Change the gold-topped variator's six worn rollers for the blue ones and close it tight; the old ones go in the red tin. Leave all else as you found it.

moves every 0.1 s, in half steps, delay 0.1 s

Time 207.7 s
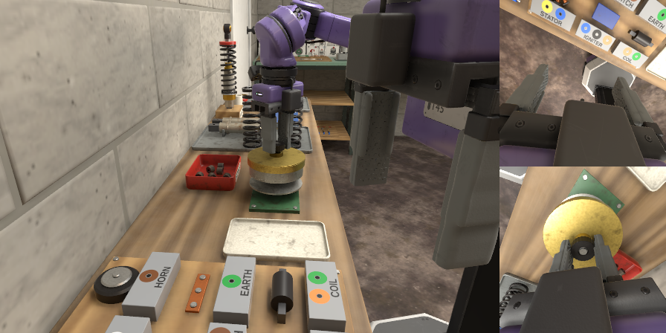C523 R513562420500600500407500462033e537500500 L525531302500600499483500598094e604485276

R500500502500640500500e509464494
R500500502500640500500
R500500502500640500500e511464494
R500500502500638500500
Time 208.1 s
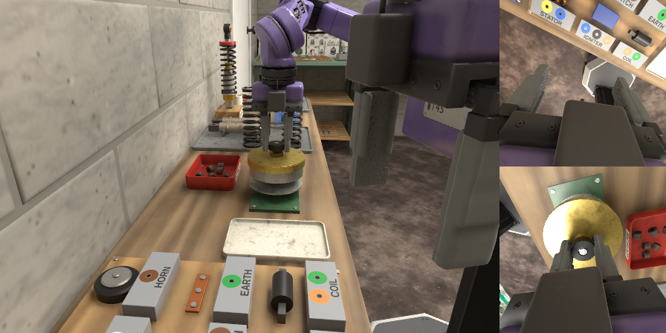C523 R513562420500600500410500543033e538493499 L525531302500600499483500598094e604485276

R502500502500638500500
R502500502500638500500e514458489
R502500502500638500500
R502500502498638500500e515460485
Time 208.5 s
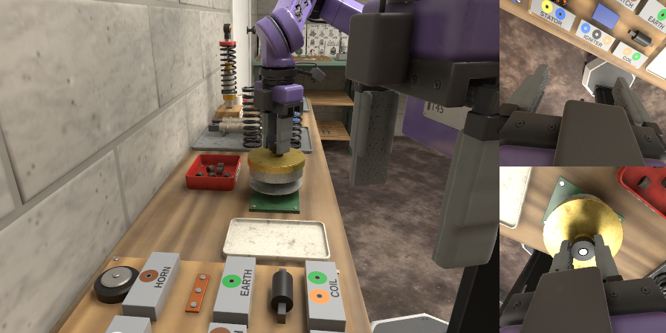C523 R513562420500600500470500596033e541486497 L525531302500600499483501598094e604485276

R502500502498638500500
R502500502498638500500e518456479
R502500502500638500500
R502500502500638500500e522452472
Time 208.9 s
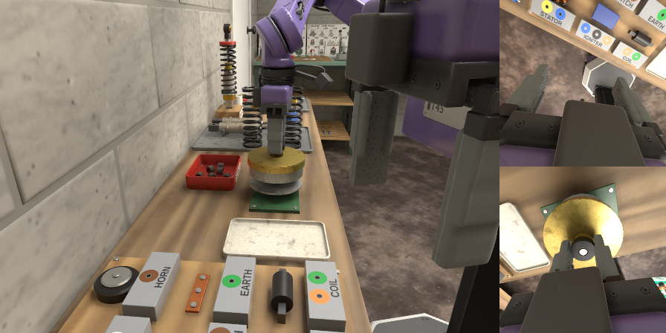C523 R513562420500600500541500591033e544478493 L525531302500600499483501598094e604485276

R502500500500638500500
R502500500500630500500e525452464
R500500500500592500500
R500500500500550500500
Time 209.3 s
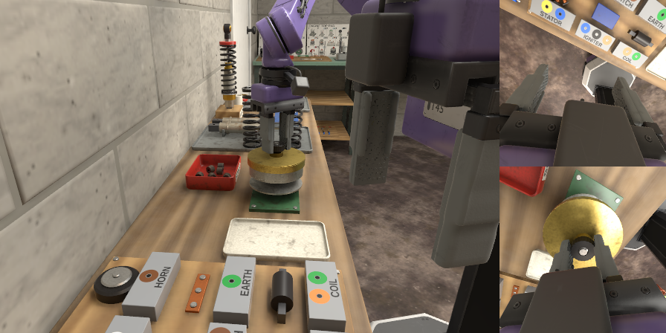C523 R513562420500600500593500535033e548470487 L525531302500600499483501598094e604485276

hold
hold
hold
R500500500500450500511
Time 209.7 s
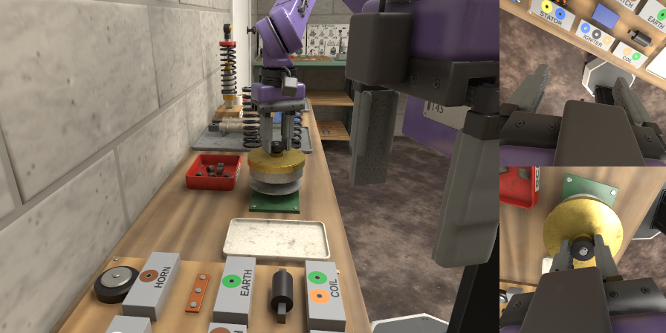C523 R513562420500600500595500531033e548469486 L525531302500600499483501598094e604485276

R500500500500402500500e479540533
R500500500500366500500
R500500502500356500500e472560541
R500500502500354500500
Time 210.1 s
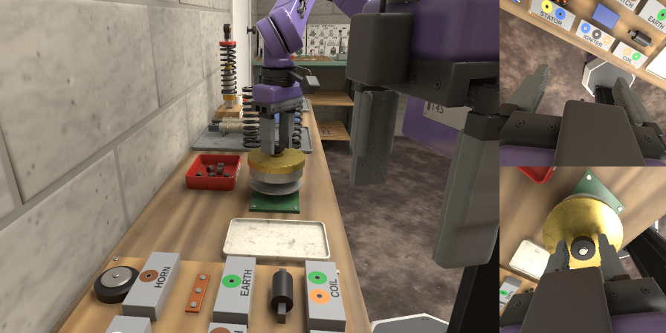C523 R513562420500600500546500589044e545476492 L525531302500600499483501598094e604485276

R500500500500352500500e477556532
R500500500500352500500
R500500500500354500500e481552523
R500500500500354500500
